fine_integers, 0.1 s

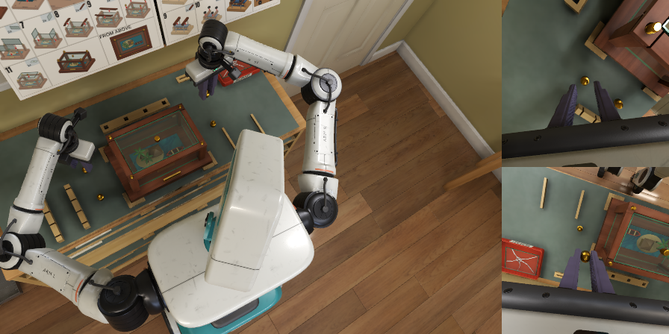R 516 -174 219, 0 0 -100, -21 98 0, 19. L 500 241 74, 0 0 -100, -65 -76 1, 35. Base. Camera -20 146 1237, 24 -30 -92, -45 -87 17
51596,-17419,21943,-3395,31216,-1,1855,50038,24101,7447,29388,-10938,-34,3454,0,0,0

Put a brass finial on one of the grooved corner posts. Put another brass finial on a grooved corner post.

51591,-17417,21956,-3391,31218,-1,10,50191,24072,6896,29407,-10892,72,3454,0,0,-4
